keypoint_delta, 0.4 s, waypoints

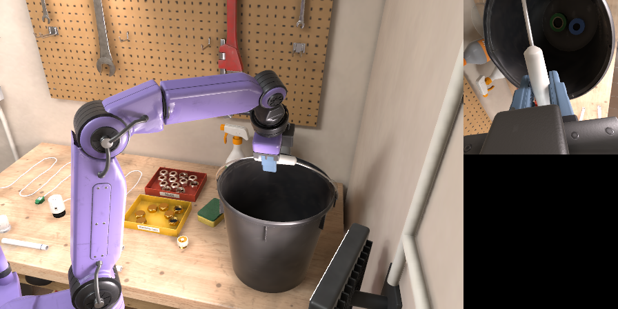R 85 429 683, 11 90 42, -22 43 -87, 23. Camera 796, 0 52 85, 100 0 0

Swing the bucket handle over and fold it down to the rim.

R502493521506505492503504482
